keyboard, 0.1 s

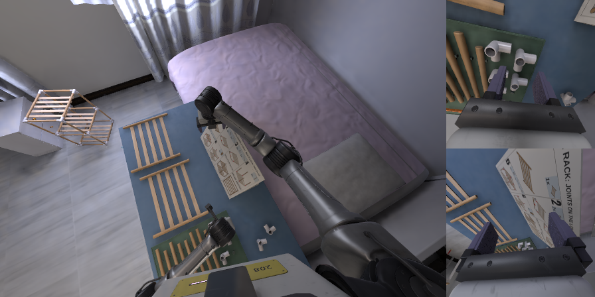R -51 594 340, 0 100 0, 98 0 17, 94. L -3 783 -85, 1 100 0, 90 0 43, 50. Base. Camera 875, 0 93 36, 100 0 0

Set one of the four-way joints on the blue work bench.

L> a2 f8 w2
